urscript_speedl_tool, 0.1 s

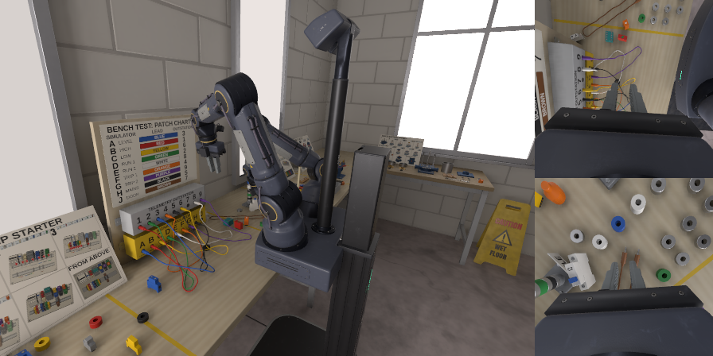R 0 600 1331, 32 94 12, 37 0 -93, 20. L -201 315 1027, 13 97 22, 87 -1 -50, 21. Base. Camera 679, 1 32 95, 100 -4 0

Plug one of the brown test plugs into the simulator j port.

speedl(in_tool([-0.016, -0.003, 0.026, -0.01, 0.30, 0.00]), a=5) # right
rq_move(209) # right
speedl(in_tool([0.000, 0.000, 0.000, 0.00, 0.00, 0.00]), a=5) # left
rq_move(207) # left
set_base([0.000, 0.000, 0.00])
